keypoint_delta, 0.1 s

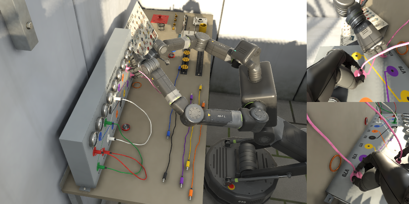R -114 1106 1334, -73 65 18, -18 7 -98, 4, tips 17 35 123, 16 64 126, 6 45 63, -10 43 56, -22 42 51. L -130 990 1250, -74 64 22, -16 14 -98, 6, tips 18 -33 124, 16 -62 126, 7 -45 62, -10 -44 55, -22 -42 51. Base. Camera 1182, 0 71 71, 100 0 0

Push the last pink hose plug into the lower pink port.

R538480497498500494500499503t500500500i500498500m500500500r500500500l501500500 L535491490501502495502500504t501501500i500500500m500500500r500500500l500500500 B500500500
